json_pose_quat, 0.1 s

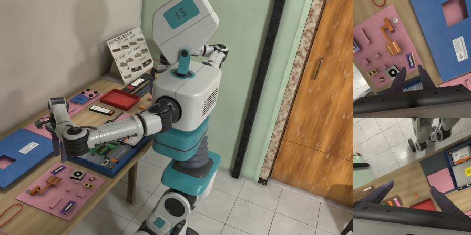R 304 -355 175, 0 0 -100, 55 83 0, 128. L 470 300 73, 1 0 -100, 96 -28 1, 42. Base. Camera -409 1313 1094, 29 -81 -51, -91 -40 12
{"right": {"position": [0.304, -0.355, 0.175], "rotation": [0.001, 0.288, 0.958, 0.002], "gripper": 0.128}, "left": {"position": [0.470, 0.300, 0.073], "rotation": [0.004, 0.800, 0.601, 0.002], "gripper": 0.042}, "base": [0.000, 0.000, 0.000]}

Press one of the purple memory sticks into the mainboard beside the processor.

{"right": {"rotation": [0.000, 0.288, 0.958, 0.002]}, "left": {"position": [0.472, 0.315, 0.055], "rotation": [-0.001, 0.770, 0.638, 0.007]}}
